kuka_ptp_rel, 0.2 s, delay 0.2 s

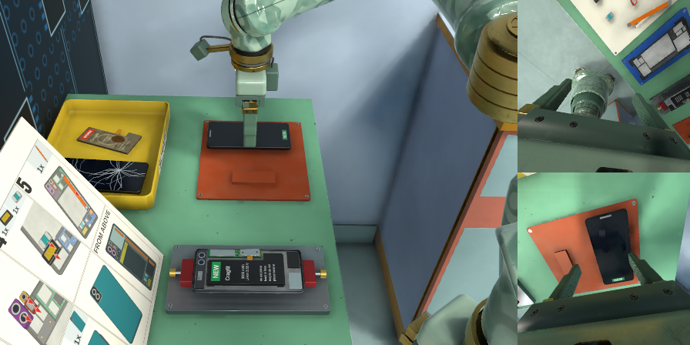R joints 95 124 -96 112 117 -92 50, 215 -601 58, 0 1 -100, -57 -82 -1, 86. L joints 113 7 -88 102 138 -111 131, 410 -36 180, 0 0 -100, 0 -100 0, 110. Torso joints 238. Base. Camera 648 -7 612, -45 -58 -67, -81 58 4

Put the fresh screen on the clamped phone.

R: PTP_REL {A1 0.00, A2 0.00, A3 -0.06, A4 -0.31, A5 0.02, A6 0.08, A7 -0.35}
